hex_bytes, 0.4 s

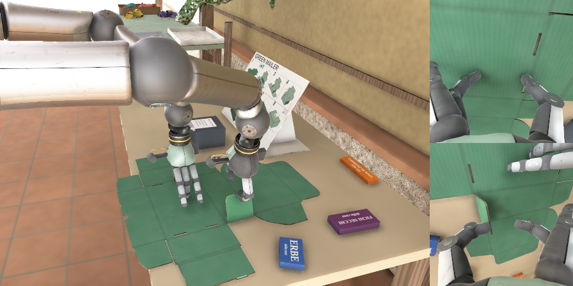R 62 550 788, -11 96 27, -36 -29 89, 39, tips 0 -27 127, 23 102 130, 0 30 130, -23 102 130. L -93 611 884, 0 100 -1, -37 1 93, 74, tips 0 47 145, 23 -103 129, 0 -45 147, -23 -103 129. Base. Camera 631, 1 47 88, 100 -1 0

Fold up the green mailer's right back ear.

7FB957A7C9128007FAA828007CD8188008008008008008008008008008018068008008008005F38008008008008008008007F17FC800800800800800800
